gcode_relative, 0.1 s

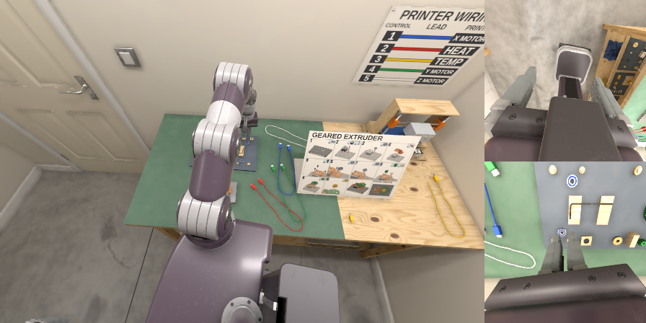R 47 -671 968, 0 1 -100, 96 28 0, 12. L 387 145 1072, 0 0 -100, 0 -100 0, 94. Base. Head -79 58. Camera -47 -70 1702, 10 -52 -85, -98 -18 0

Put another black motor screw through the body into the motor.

T1 G91 G1 X-6.2 Y-14.5 Z-9.1 A0.1 B-0.2 C5.1 S12.1
